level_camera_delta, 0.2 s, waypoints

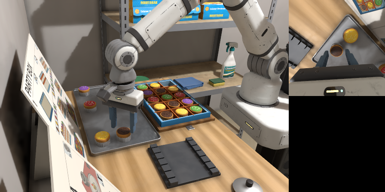R -54 421 607, 0 100 1, -92 0 39, 53. Base. Camera 1250, 1 46 89, 100 -2 0

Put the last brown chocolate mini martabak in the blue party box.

R500514500500501500500 B500500500
